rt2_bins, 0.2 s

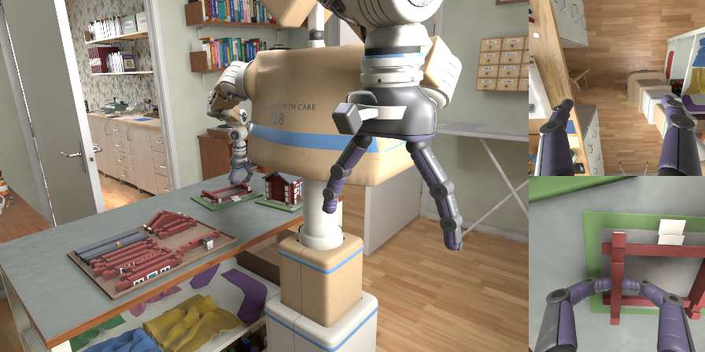R -253 -633 46, 0 -2 -100, 99 -15 0, 10, tips 0 -14 130, 0 13 130. L 408 391 398, 0 0 -100, 0 -100 0, 126, tips 0 75 146, 0 -74 147. Base. Camera 769 570 575, -67 -68 -30, -70 71 -5

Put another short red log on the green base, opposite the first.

0 129 129 122 123 130 128 255 128 128 128 128 128 128 128 128 128 128 128 128 0 128 128 128 128 128 128 128 128 128
